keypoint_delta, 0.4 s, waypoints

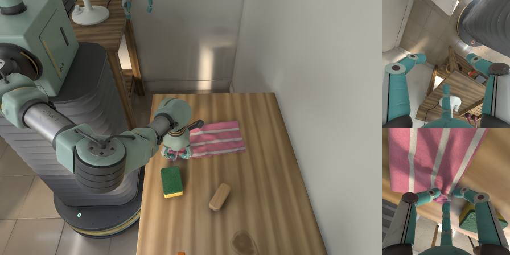R -50 773 520, -1 99 10, 0 10 -99, 30, tips 0 -22 147, 20 12 146, -20 12 146. L -228 507 1037, 0 100 0, -40 0 -92, 89, tips 0 53 147, 45 -26 147, -46 -27 147. Camera 1602, 0 77 63, 100 0 0

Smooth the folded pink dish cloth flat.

R507460506502499506503501497t500500500i502500500m500500500 L500500500498500496502500504i500500500m500500500
